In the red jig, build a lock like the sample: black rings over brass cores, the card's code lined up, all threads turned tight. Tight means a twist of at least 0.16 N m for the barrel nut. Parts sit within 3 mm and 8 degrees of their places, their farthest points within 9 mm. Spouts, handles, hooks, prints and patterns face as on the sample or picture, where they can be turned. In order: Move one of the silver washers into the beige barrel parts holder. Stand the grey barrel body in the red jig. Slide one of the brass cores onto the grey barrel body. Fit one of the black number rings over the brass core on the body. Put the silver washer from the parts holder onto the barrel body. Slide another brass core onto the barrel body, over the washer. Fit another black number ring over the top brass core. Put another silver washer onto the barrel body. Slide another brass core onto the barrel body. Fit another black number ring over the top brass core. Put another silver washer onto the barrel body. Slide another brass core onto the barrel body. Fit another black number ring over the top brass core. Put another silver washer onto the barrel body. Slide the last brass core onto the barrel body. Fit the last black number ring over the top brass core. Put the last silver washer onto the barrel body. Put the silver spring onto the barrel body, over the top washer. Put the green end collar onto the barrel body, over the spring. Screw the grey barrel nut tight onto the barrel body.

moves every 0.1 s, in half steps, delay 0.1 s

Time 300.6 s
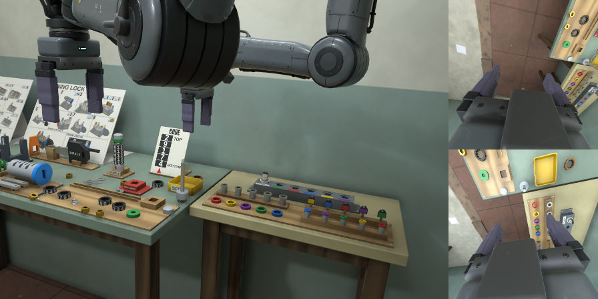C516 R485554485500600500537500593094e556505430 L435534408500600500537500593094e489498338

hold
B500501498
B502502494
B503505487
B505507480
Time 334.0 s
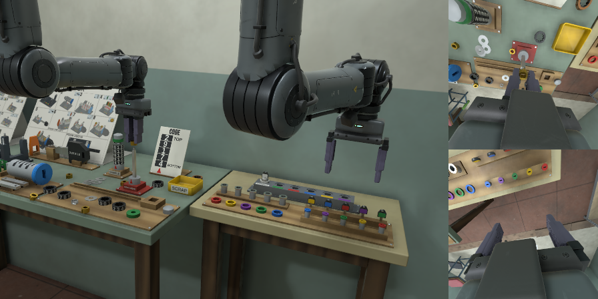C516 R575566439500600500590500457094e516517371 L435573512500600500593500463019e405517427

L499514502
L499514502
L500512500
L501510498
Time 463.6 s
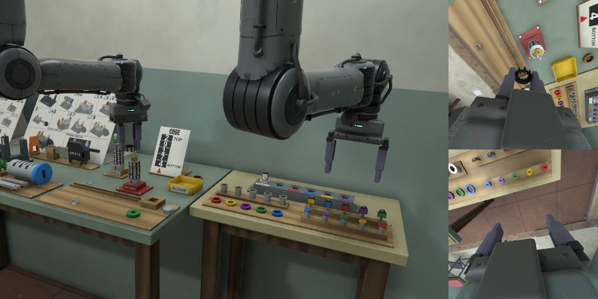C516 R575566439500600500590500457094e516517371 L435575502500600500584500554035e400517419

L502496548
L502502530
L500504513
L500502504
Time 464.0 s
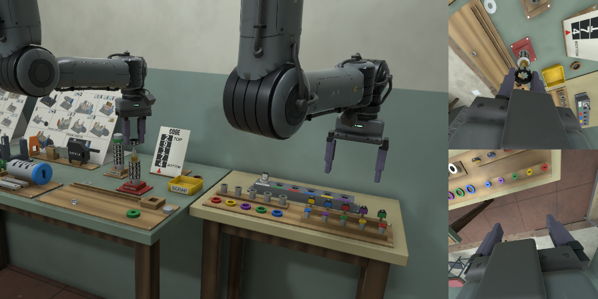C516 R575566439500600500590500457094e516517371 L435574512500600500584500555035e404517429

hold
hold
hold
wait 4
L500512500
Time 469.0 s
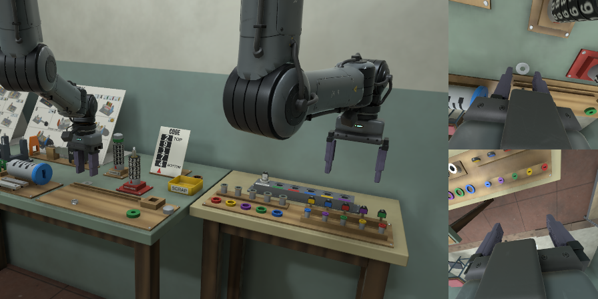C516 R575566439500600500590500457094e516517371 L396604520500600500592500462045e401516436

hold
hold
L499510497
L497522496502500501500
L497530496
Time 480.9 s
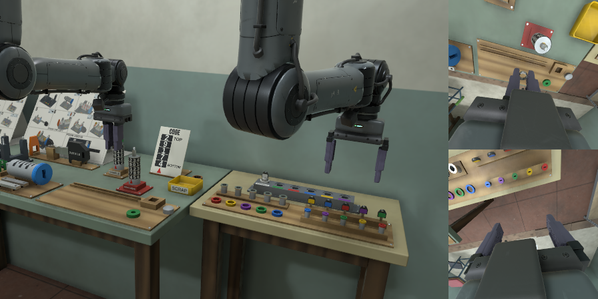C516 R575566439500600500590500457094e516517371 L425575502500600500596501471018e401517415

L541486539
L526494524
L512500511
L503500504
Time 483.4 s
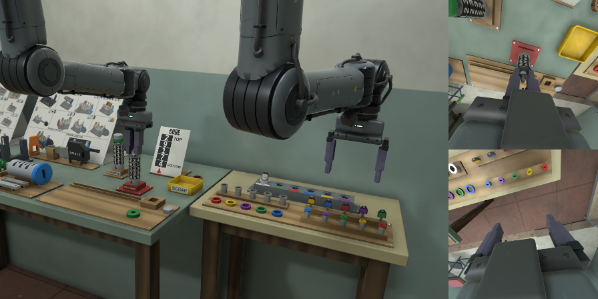C516 R575566439500600500590500457094e516517371 L435583512498600495596501470018e406516430

hold
hold
hold
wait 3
L500484500500500500517
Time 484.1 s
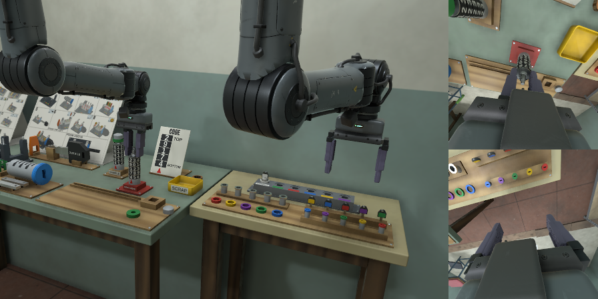C516 R575566439500600500590500457094e516517371 L435584512498600495596501470028e406516430

L501464498
L504444493
L508434480
L512446450
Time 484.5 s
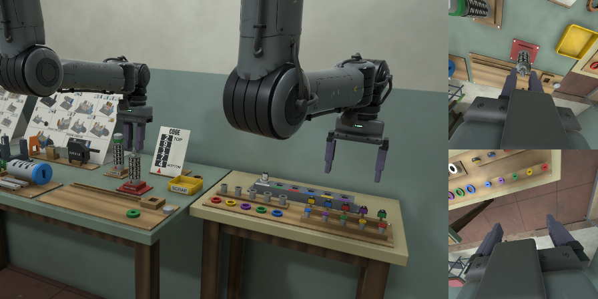C516 R575566439500600500590500457094e516517371 L436576511498600496596501471032e405517429

L517466423501500498500
L520490409503500499500
L520510404
L519528406501500498500
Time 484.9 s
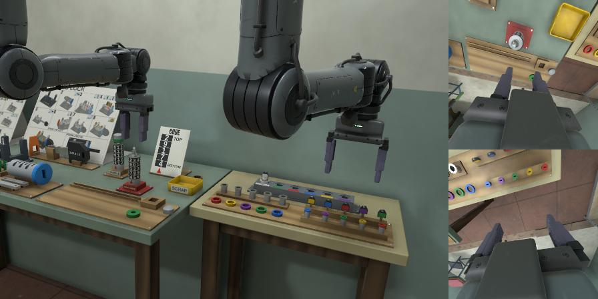C516 R575566439500600500590500457094e516517371 L439568496498600497596501471045e399517417

L519540411501500498500
L517552419503500499500
L516562429
L512574441501500498500
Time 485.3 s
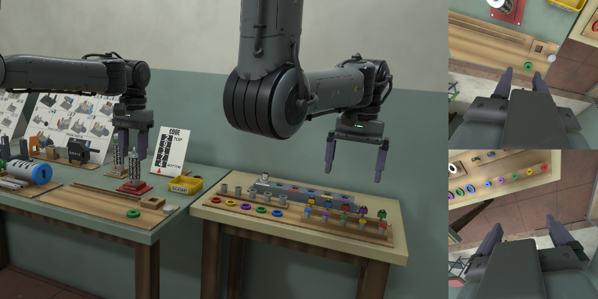C516 R575566439500600500590500457094e516517371 L443577477499600499596501471045e390514406

L510580454502500496500
L507576468
L505566482
L503548495
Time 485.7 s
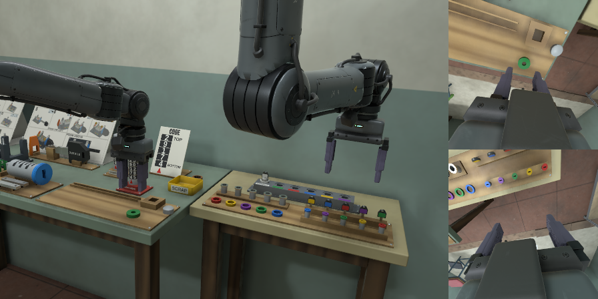C516 R575566439500600500590500457094e516517371 L445594466500600500596500471045e388513401

L500530500
L500514500
L500504500
hold
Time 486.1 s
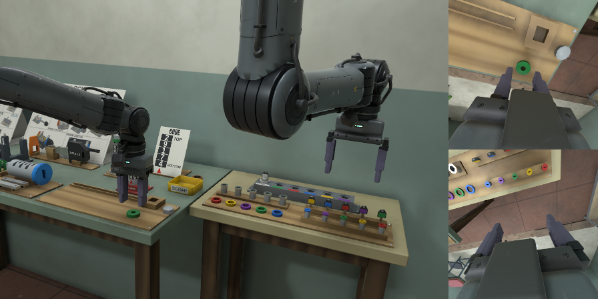C516 R575566439500600500590500457094e516517371 L446601465500600500596500471045e391513402

hold
hold
L500510500
L500522500
L500530500
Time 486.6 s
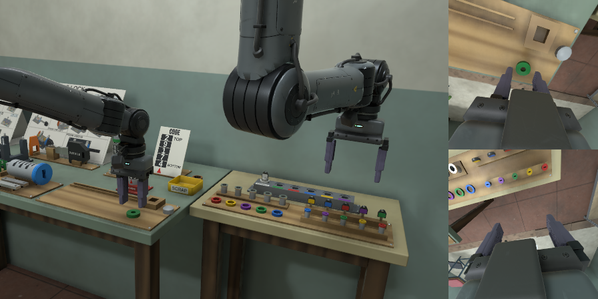C516 R575566439500600500590500457094e516517371 L446603465500600500596500471045e391513402

L499532502
L499526502
L500518500
hold
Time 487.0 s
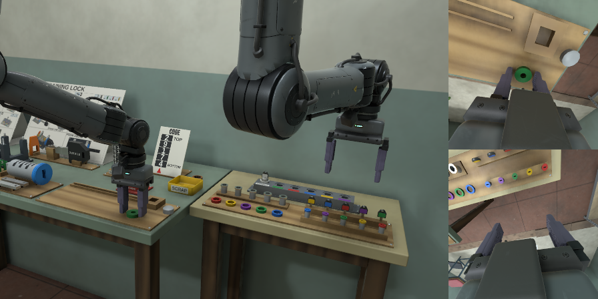C516 R575566439500600500590500457094e516517371 L446609465500600500596500471045e393514403

L500502500
L500500500502500501460
L500500500502500501460
L500500500500500500460
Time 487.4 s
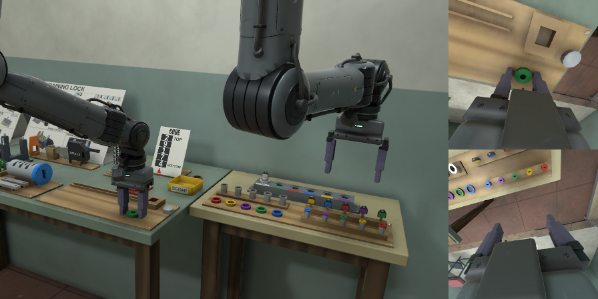C516 R575566439500600500590500457094e516517371 L446610465500600501596500471045e393514403

L500500500500500500460
hold
hold
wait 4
L500484500
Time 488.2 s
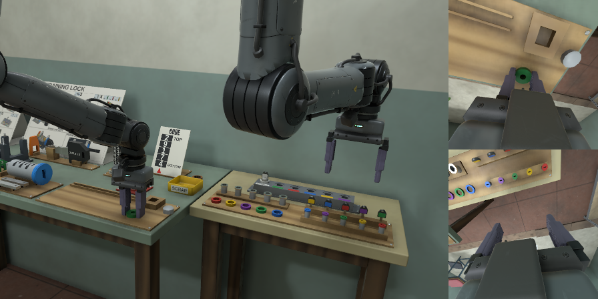C516 R575566439500600500590500457094e516517371 L446610465500600501596500471032e393514404

L499464502
L497442514
L494426529
L492420543
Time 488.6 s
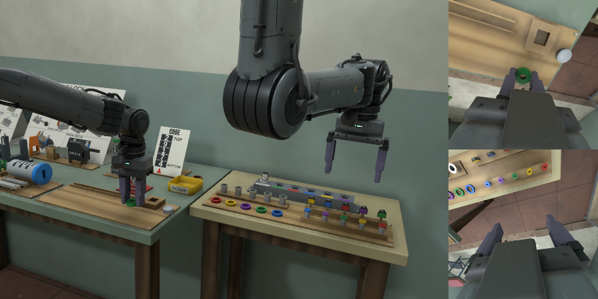C516 R575566439500600500590500457094e516517371 L445600467500600501596500471032e391514402

L488422554
L484430566
L485436573
L485442578
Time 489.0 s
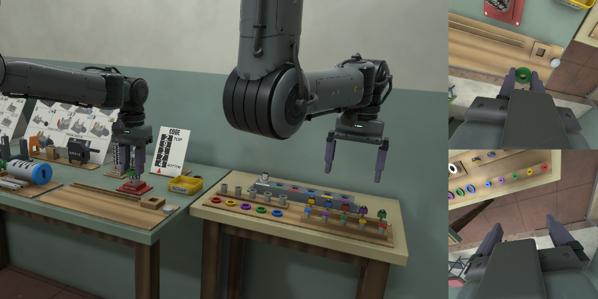C516 R575566439500600500590500457094e516517371 L442584480500600501596500471032e392514405

L483448581
L480454582
L480460582
L483470577
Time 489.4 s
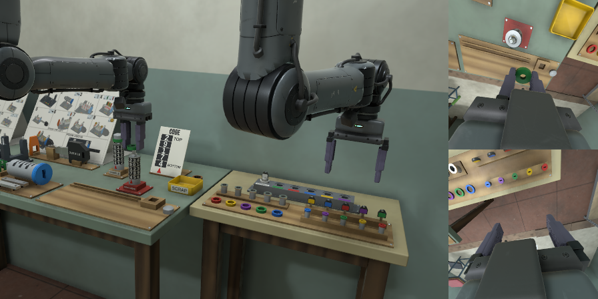C516 R575566439500600500590500457094e516517371 L438572498500600500596500471032e399516414

L487480565
L490488546500500500500
L493496528
L495500513
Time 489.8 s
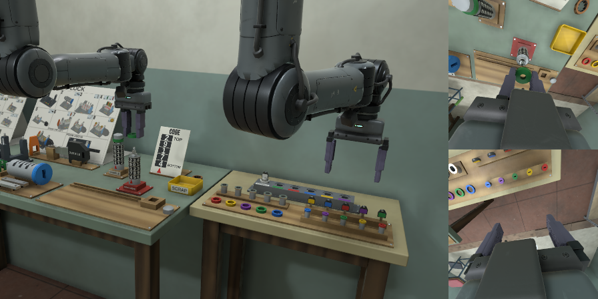C516 R575566439500600500590500457094e516517371 L436568511500600500596500471032e404517425

hold
hold
L502500501
hold
hold
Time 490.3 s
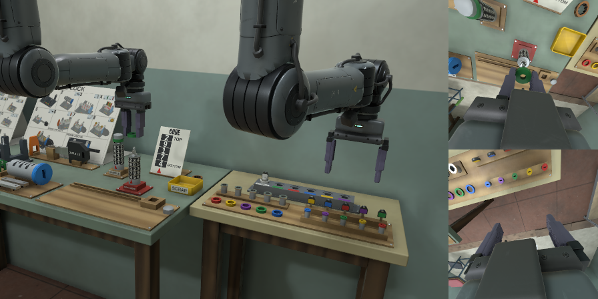C516 R575566439500600500590500457094e516517371 L435568512500600500596500471032e405517426

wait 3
L500512500
L501526498501500503500
L501530498
L498530499
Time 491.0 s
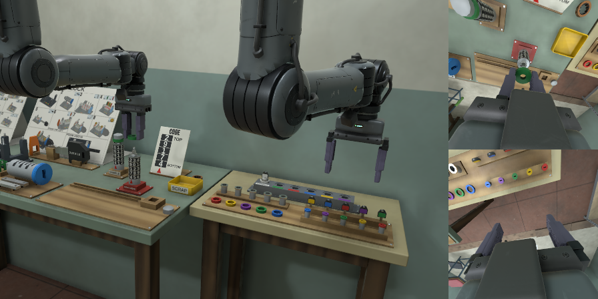C516 R575566439500600500590500457094e516517371 L435571512499600501596501471032e404517427

L500530500
L500528500
L500520500
L500510500
